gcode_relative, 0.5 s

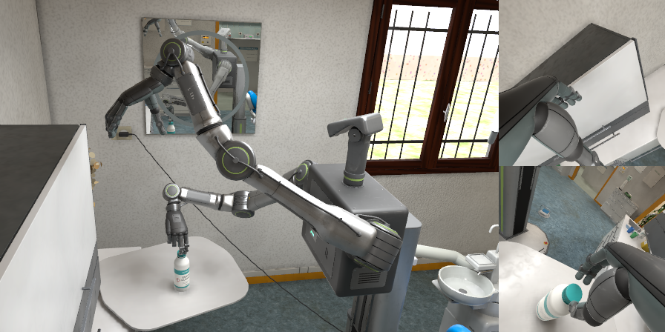R 570 -484 215, 0 0 -100, -17 99 0, 40, tips 18 27 148, 28 85 149, 7 85 149, -12 48 78, -26 46 71. L 706 -81 880, 0 0 -100, -100 0 0, 114, tips 18 13 147, 25 -124 148, 5 -124 149, -15 -125 145, -33 -123 122. Camera 635 1112 1257, -20 -91 -38, -98 19 5

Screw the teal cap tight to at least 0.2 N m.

T1 G91 G1 X-2.2 Y-0.2 Z-12.9 A0.0 B0.0 C0.0 S40.1
